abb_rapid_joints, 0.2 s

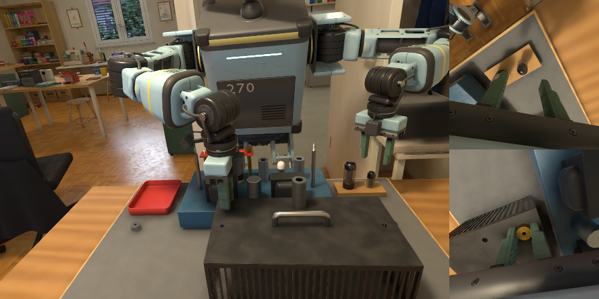R joints 117 16 -101 76 94 -80 -22, 569 -66 324, 0 0 -100, -99 14 0, 22. L joints 108 77 -96 135 79 -82 13, 348 325 307, 0 0 -100, 71 70 0, 50. Torso joints 413. Base. Camera 1102 21 691, -90 -14 -41, -11 99 -9
T_ROB_R: MoveAbsJ [117.0,15.6,-100.8,75.7,93.5,-80.0,-22.0], vmax, fine, tool0;
T_ROB_R: g_MoveTo 21.7;
T_ROB_L: MoveAbsJ [108.2,76.6,-96.0,134.7,79.1,-81.8,13.5], vmax, fine, tool0;
T_ROB_L: g_MoveTo 50.2;
Set_torso [413.4];
Set_base [0.0,0.0,0.0];

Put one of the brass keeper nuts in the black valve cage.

T_ROB_R: MoveAbsJ [117.0,15.6,-100.7,75.6,93.6,-80.1,-22.1], vmax, fine, tool0;
T_ROB_R: g_MoveTo 0.3;
Set_base [-0.1,0.0,0.0];
